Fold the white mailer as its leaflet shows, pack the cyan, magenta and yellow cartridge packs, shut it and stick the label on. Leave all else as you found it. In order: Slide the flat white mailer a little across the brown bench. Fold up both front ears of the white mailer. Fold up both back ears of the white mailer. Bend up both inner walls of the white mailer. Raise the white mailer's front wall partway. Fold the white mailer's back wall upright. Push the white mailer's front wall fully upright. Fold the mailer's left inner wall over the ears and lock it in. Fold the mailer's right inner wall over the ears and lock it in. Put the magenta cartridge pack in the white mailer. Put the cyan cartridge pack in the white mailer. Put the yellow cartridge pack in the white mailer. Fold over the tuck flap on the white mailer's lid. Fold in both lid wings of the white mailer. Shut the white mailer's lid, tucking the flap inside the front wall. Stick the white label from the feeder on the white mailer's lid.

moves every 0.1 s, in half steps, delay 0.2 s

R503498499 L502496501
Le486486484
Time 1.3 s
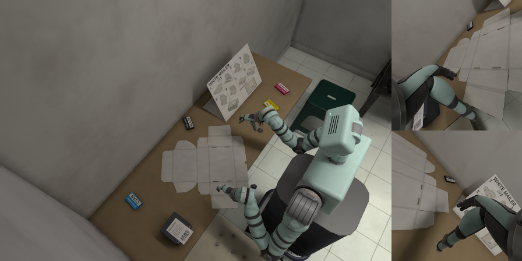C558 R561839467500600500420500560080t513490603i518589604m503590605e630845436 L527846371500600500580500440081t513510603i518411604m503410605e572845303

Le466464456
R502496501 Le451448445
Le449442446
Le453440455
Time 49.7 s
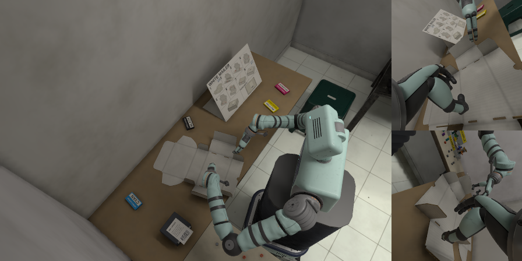C558 R548854438460591513448490415053t512507605i518571606m504574605e639847471 L509850403500600504503504400018t514482591i514439592m505464562e527811309

R510522485506498510500t500503500i500495500m500495500 L501502538496496500500
R504526497503500508500t500504500i500495500m500495500 L502504541497496501500
R502528501503500508500t500504500i500495500m500495500 L502504541497498501500
R503528499504500506500t500504500i500494500m500495500 L503502530497498501500
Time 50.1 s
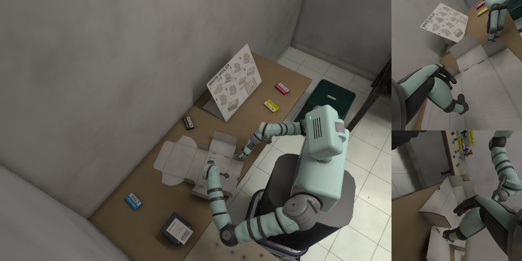C558 R550859433451585519451491413044t512510605i517566606m504568605e646849466 L509851412500600501506501400018t514482591i514439592m505464562e525812319

R503528499504500506500t500504500i500494500m500495500
R503520499502500505500t500504500i500494500m500495500 L502496501
R504508497t500505500i500494500m500495500
Rt500505500i500494500m500495500
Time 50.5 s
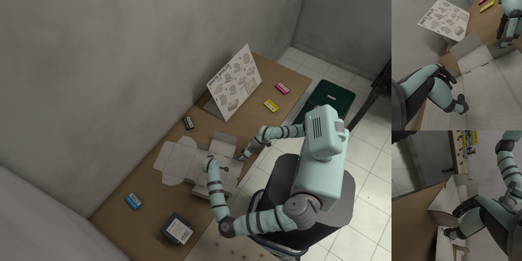C558 R550865434447582520451490413033t512515605i517559606m504562605e651850463 L509852417500600499507499400018t514482591i514439592m505464562e525812323

Rt500505500i500494500m500495500
Rt500505500i500494500m500495500
Rt500506500i500493500m500495500
Rt500506500i500493500m500494500 Lt500504504i499493503m500499504
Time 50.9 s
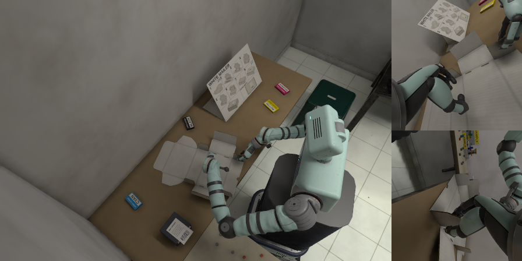C558 R550866434447582520451490413021t513520605i517552606m504556606e651850463 L509852417500600499507499400018t514482591i514439592m505464562e525812323

Rt500506500i500493500m500494500 Lt500517510i500478505m499491519
Rt500506500i500495499m500494500 Lt500532509i502461501m498461534
Rt500506500m500494500 Lt499542497i504462496m498434526
Rt500506500m500494500 Lt498534490i504474494m499435509
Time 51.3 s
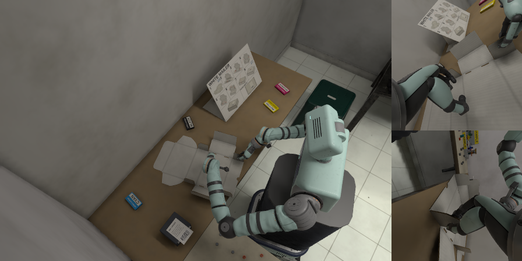C558 R550866434447582520451490413007t513527605i518545606m504549606e651850463 L509852417500600499507499400035t514491598i513426597m504460574e525812323

Rt500504499i500497499m500499499 Lt499520488i503486494
Rt501505498i500496499 Lt500507493m500483493
Lt501503496
Lt500501499
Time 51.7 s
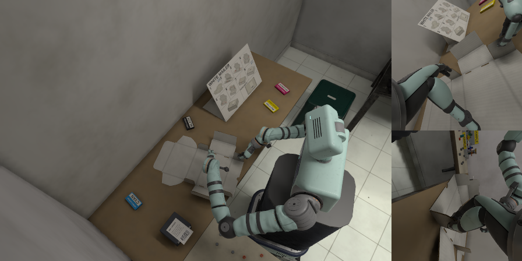C558 R550866434447582520451490413001t513529605i518541605m504544605e651850463 L509852417500600499507499400081t512530591i517391591m503392593e525812323

Rt501511496i499492497m500498499
Rt502517493i498487494m500496498 L501498498
Rt502517493m500496498 L501524498
Rt502517493i498486493m500496498 L503560499
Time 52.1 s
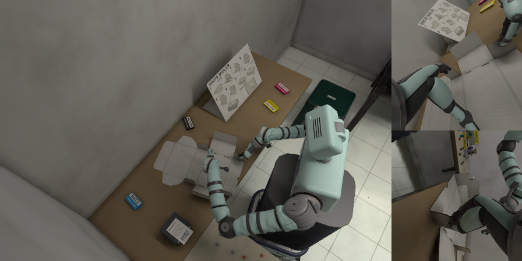C558 R550866434447582520451490413000t513530604i518541605m504544604e651850463 L509852417500600499507499400081t513531589i518390590m503389591e525812323

Ri497487494 L504580500
Rt502517494 L503582499
L503572499
L503560499
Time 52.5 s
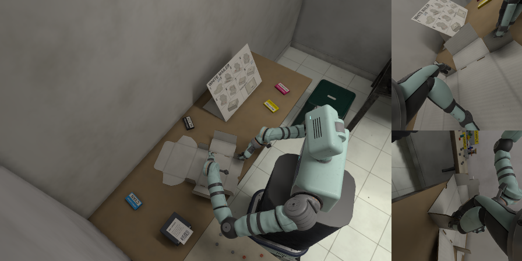C558 R550866434447582520451490413000t512531604i518540605m504544604e651850463 L509866417500600499507499400081t512531589i518390590m503389591e529820324

L503546499
L503528499
L501520498
L501518498
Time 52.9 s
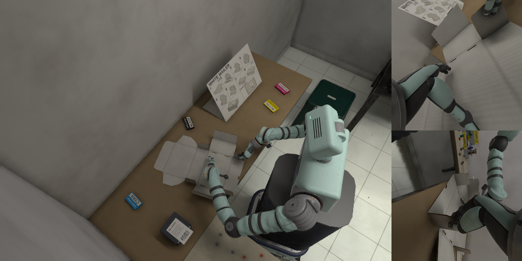C558 R550866434447582520451490413000t512531604i519540605m504544604e651850463 L509879417500600499507499400081t512531589i518390590m503389591e533824326

R496494503497500492500e484502501 L501514498
R491490509494500481500 Lm500502502
R486488511490500475500 Lt501500500
R481486511488498470500 Li500501501m500503503
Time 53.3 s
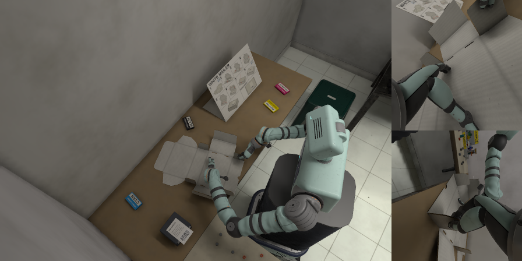C558 R550866434450585519451491413000t512531604i519540605m504544604e647850464 L509881417500600501507501400081t512532589i518389589m503388589e533825326

R478486509487498467500
R474486507487500467500t503518493i497487494 Lm501503504
R474488507487500467500 Lm501504504
R472490506486500469500e432476525 L504510497t500499500m502505505
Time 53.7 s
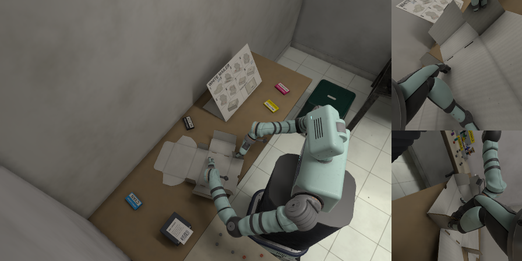C558 R546864436471595511450495414000t513531605i519540605m504543604e632846473 L509881417500600501507501400081t513532589i518389589m502387589e533825326

R471490506488500470500e434476516 Li500502501
R469492505488500470500 Lm503507505
R466496506490500475500 Lm504508505
R463502506492500480500 Lt501499501m504509505
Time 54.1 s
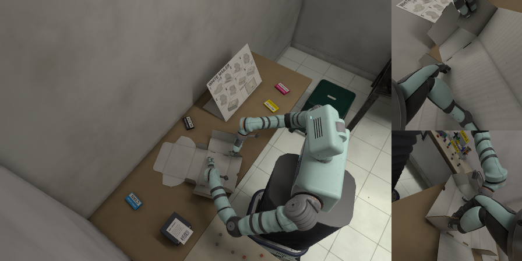C558 R541863437495600502449499414000t513530605i517539605m504544604e617840477 L509881417499600501508501400081t513531588i518390589m501386589e533825326

R465508507493500483500 Lm505509505
R466512510494502486500 Lm505510506
R469518509496502489500 Li501501501m505511506
R473522509497500492500 Lm505511506
